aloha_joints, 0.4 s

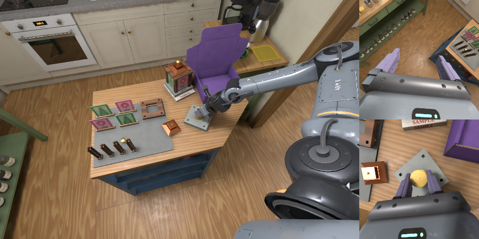R joints 50 90 -90 111 -24 -27 -67, 399 -516 80, 46 -14 -88, -29 -96 0, 39. L joints 28 115 -2 134 -61 9 -47, 429 400 488, 64 -4 -77, -8 -100 -2, 94. Torso joints 706. Base. Head -54 59. Camera 200 -55 804, 30 -42 -86, -81 -59 0
[0.486, 2.001, -0.040, 2.330, -1.065, 0.153, -0.813, 1.00, 0.867, 1.574, -1.572, 1.941, -0.426, -0.476, -1.162, 0.41, 0.706, 0.000, 0.000, 0.000, -0.941, 1.029]

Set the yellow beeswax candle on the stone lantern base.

[0.486, 2.001, -0.040, 2.330, -1.065, 0.153, -0.813, 1.00, 0.854, 1.561, -1.580, 1.929, -0.404, -0.480, -1.169, 0.35, 0.706, 0.000, 0.000, 0.000, -0.940, 1.029]
